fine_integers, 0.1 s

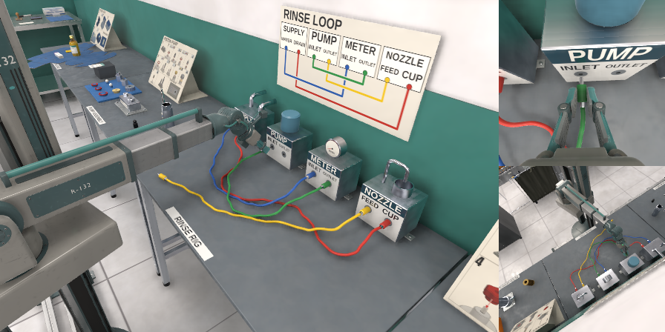R 181 838 67, 18 63 -75, 96 -28 -1, 16. Base. Camera 800 -63 726, -50 66 -56, 79 61 0
18104,83769,6655,-20830,-15519,-7737,1639,0,0,0

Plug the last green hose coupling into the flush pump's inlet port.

18376,84732,6655,-20828,-15514,-7738,0,-15,8,1
